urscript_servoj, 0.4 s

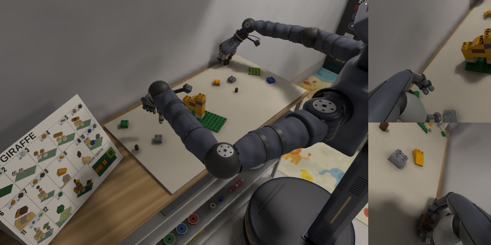R joints 77 27 -76 42 107 -60 -78, 726 -205 26, 25 -6 -97, 20 98 -1, 26, tips 15 26 124, 23 67 125, 6 67 125, -10 40 62, -21 40 56. L joints 87 74 -83 89 96 -58 -12, 570 420 132, 0 0 -100, -91 42 0, 44, tips 15 -17 124, 24 -76 125, 7 -76 125, -10 -40 66, -21 -39 59. Torso joints 570. Camera -72 937 889, 50 -51 -70, -71 -70 0
servoj([1.3383, 0.4708, -1.3339, 0.7403, 1.8755, -1.0492, -1.3679]) # right
rq_move(186) # right
set_thumb([0.015, 0.026, 0.124]) # right
set_index([0.023, 0.067, 0.125]) # right
set_middle([0.006, 0.067, 0.125]) # right
set_ring([-0.010, 0.040, 0.062]) # right
set_little([-0.021, 0.040, 0.056]) # right
servoj([1.5098, 1.2991, -1.4426, 1.5594, 1.6822, -1.0083, -0.2127]) # left
rq_move(137) # left
set_thumb([0.015, -0.017, 0.124]) # left
set_index([0.024, -0.076, 0.125]) # left
set_middle([0.007, -0.076, 0.125]) # left
set_ring([-0.010, -0.040, 0.066]) # left
set_little([-0.021, -0.039, 0.059]) # left
set_torso([0.570])

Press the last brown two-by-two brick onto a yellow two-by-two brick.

servoj([1.3990, 0.5057, -1.3820, 0.8915, 1.8699, -1.0493, -1.2431]) # right
rq_move(226) # right
set_thumb([0.018, 0.052, 0.114]) # right
set_index([0.021, 0.052, 0.121]) # right
set_middle([0.006, 0.054, 0.120]) # right
set_ring([-0.010, 0.041, 0.057]) # right
set_little([-0.021, 0.041, 0.052]) # right
servoj([1.5101, 1.2997, -1.4423, 1.5590, 1.6833, -1.0086, -0.2138]) # left
